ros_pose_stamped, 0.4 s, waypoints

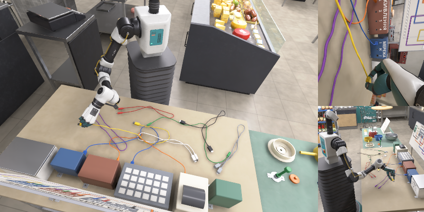R 397 -535 61, -21 -68 -70, 96 -29 0, 4, tips 15 33 125, 17 59 127, 7 45 63, -10 43 56, -22 41 51. Base. Camera 1065 -359 910, -60 26 -75, 32 94 7
pose: {position: {x: 0.3971, y: -0.5347, z: 0.0608}, orientation: {x: 0.741, y: 0.549, z: -0.311, w: 0.230}}
gripper: {position: 0.0041}
thumb: {thumb_x: 0.0153, thumb_y: 0.0327, thumb_z: 0.1250}
index: {index_x: 0.0167, index_y: 0.0588, index_z: 0.1268}
middle: {middle_x: 0.0066, middle_y: 0.0447, middle_z: 0.0631}
ring: {ring_x: -0.0099, ring_y: 0.0429, ring_z: 0.0557}
little: {little_x: -0.0219, little_y: 0.0413, little_z: 0.0507}
base: {forward: 0.0000, left: 0.0000, turn_left: 0.000}

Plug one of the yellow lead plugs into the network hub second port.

pose: {position: {x: 0.4225, y: -0.5475, z: 0.0624}, orientation: {x: 0.650, y: 0.656, z: -0.271, w: 0.271}}
gripper: {position: 0.0000}
thumb: {thumb_x: 0.0193, thumb_y: 0.0645, thumb_z: 0.1120}
index: {index_x: 0.0222, index_y: 0.0272, index_z: 0.1117}
middle: {middle_x: 0.0066, middle_y: 0.0448, middle_z: 0.0631}
ring: {ring_x: -0.0100, ring_y: 0.0430, ring_z: 0.0553}
little: {little_x: -0.0216, little_y: 0.0413, little_z: 0.0508}
base: {forward: -0.0001, left: -0.0002, turn_left: 0.000}
